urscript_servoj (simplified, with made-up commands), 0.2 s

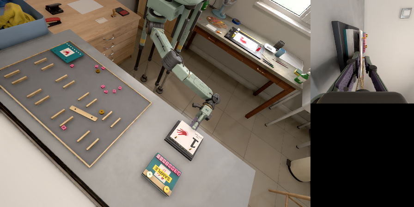R joints -46 95 -115 62 30 -103 21, 640 615 839, 99 -4 -15, 15 0 99, 13. Torso joints 547. Base. Camera 1180 486 1554, -58 -14 -80, -56 79 26
servoj([-0.8102, 1.6599, -1.9997, 1.0831, 0.5315, -1.7920, 0.3748])
rq_move(227)
set_torso([0.547])
set_base([0.000, 0.000, 0.0000])

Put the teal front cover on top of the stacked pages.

servoj([-0.8150, 1.6595, -1.9956, 1.0929, 0.5316, -1.8066, 0.3778])
